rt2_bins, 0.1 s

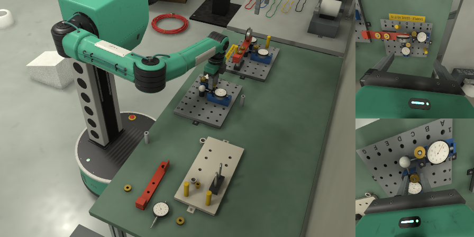R 532 83 89, -1 0 -100, -1 100 0, 32. L 551 502 273, 0 0 -100, 0 100 0, 110. Base. Camera 1019 -975 1028, -38 60 -71, 85 53 0

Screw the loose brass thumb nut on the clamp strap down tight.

0 128 128 128 129 129 170 181 128 128 128 128 128 128 0 128 128 128
